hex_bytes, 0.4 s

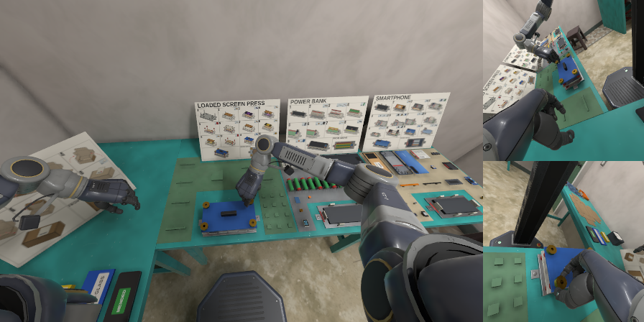R 36 585 298, 0 100 0, -57 -1 -82, 12, tips 15 28 124, 15 65 125, 6 45 62, -10 43 56, -22 42 51. L -368 497 223, 0 100 0, -97 0 -25, 21, tips 15 -21 125, 15 -72 125, 6 -43 74, -10 -40 66, -21 -39 60. Base. Camera 666, 0 76 65, 100 0 0

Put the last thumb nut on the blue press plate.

80180381D800800800CFF7FE77D8117F787980B800800800800800800800800800800800800800800800C74800800800800800800800800800800800800800800800800800800
